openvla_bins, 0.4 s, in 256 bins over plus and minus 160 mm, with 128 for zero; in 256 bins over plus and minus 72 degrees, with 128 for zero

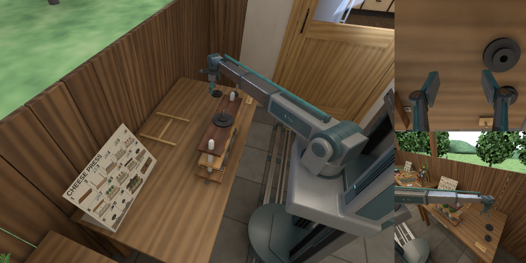R 109 -302 1539, 1 69 73, 36 -68 64, 62. Base. Camera 1030, -1 -68 -73

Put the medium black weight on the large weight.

154 114 188 128 128 128 165 128 128 128
